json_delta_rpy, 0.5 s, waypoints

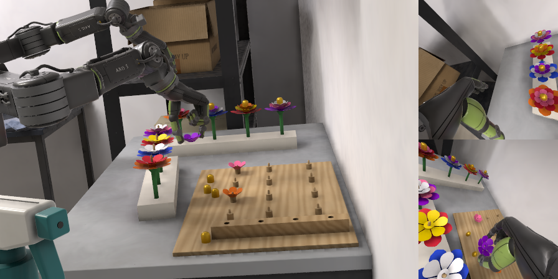R 432 -435 147, 1 -1 -100, 100 -5 1, 26, tips 15 18 125, 15 73 125, 7 44 73, -10 40 64, -22 39 58. L 646 36 235, 0 0 -100, -100 0 0, 96, tips 15 12 123, 21 -106 124, 4 -106 125, -13 -107 122, -28 -104 102. Base. Camera -356 -1619 482, 56 79 -24, 80 -59 -10

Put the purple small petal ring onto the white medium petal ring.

{"right": {"position": {"x": -37.1, "y": 24.3, "z": 18.3}, "rotation": {"roll": -0.2, "pitch": 0.4, "yaw": 20.1}, "grip": 0.25, "thumb": {"thumb_x": 0.2, "thumb_y": 1.4, "thumb_z": -0.1}, "index": {"index_x": 0.1, "index_y": -1.3, "index_z": 0.5}, "middle": {"middle_x": -0.1, "middle_y": -0.1, "middle_z": 0.4}, "ring": {"ring_x": 0.0, "ring_y": 0.1, "ring_z": -0.1}, "little": {"little_x": 0.5, "little_y": 0.2, "little_z": 0.7}}, "left": {"position": {"x": 0.4, "y": 0.1, "z": 0.3}, "rotation": {"roll": 0.0, "pitch": -0.1, "yaw": 0.0}}, "base": {"forward": -0.4, "left": 0.3, "turn_left": 0.0}}
